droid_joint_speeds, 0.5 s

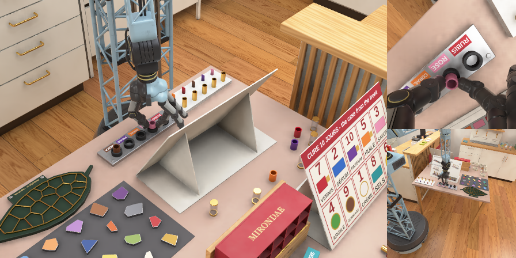R joints 49 62 6 110 -18 8 -79, 471 -387 896, 3 3 -100, 65 76 4, 16, tips 0 -21 175, 30 103 173, 0 19 177, -30 96 176. Torso joints 787. Base. Camera 1418 -1150 1982, -52 52 -68, 69 72 2

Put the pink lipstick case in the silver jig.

[0.00, -0.01, 0.00, 0.01, 0.00, 0.00, 0.00, 0.88, 0.000, -0.014, 0.005, 0.000, -0.008, 0.007, 0.000, 0.024, 0.008, 0.000, 0.000, 0.000, 0.000, 0.000, 0.000, 0.000]
